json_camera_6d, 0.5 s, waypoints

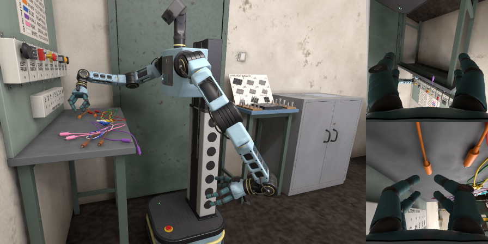R -605 -79 1207, 6 93 -37, 99 -1 13, 25, tips 18 -21 131, 19 21 131, -19 21 131, -19 -21 131. L 138 295 901, -84 26 48, -39 33 -86, 112, tips 19 66 131, 19 -66 131, -19 -66 131, -19 66 131. Base. Camera 1101, 2 -97 -24
{"right": {"position": [-0.605, -0.079, 1.207], "rotation": [-0.118, 0.377, 0.919, 0.991, -0.010, 0.131], "gripper": 0.025, "thumb": [0.018, -0.021, 0.131], "index": [0.019, 0.021, 0.131], "middle": [-0.019, 0.021, 0.131], "ring": [-0.019, -0.021, 0.131]}, "left": {"position": [0.138, 0.295, 0.901], "rotation": [0.385, 0.907, 0.171, -0.393, 0.329, -0.859], "gripper": 0.112, "thumb": [0.019, 0.066, 0.131], "index": [0.019, -0.066, 0.131], "middle": [-0.019, -0.066, 0.131], "ring": [-0.019, 0.066, 0.131]}, "base": [0.000, 0.000, 0.000]}

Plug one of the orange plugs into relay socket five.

{"right": {"position": [-0.605, -0.045, 1.211], "rotation": [-0.095, 0.558, 0.824, 0.993, 0.000, 0.115], "gripper": 0.025, "thumb": [0.018, -0.020, 0.131], "index": [0.019, 0.020, 0.130], "middle": [-0.019, 0.021, 0.131], "ring": [-0.019, -0.021, 0.131]}, "left": {"position": [0.138, 0.295, 0.901], "rotation": [0.384, 0.907, 0.171, -0.393, 0.328, -0.859], "gripper": 0.112, "thumb": [0.019, 0.066, 0.131], "index": [0.019, -0.066, 0.131], "middle": [-0.019, -0.066, 0.131], "ring": [-0.019, 0.066, 0.131]}, "base": [0.000, 0.000, 0.000]}
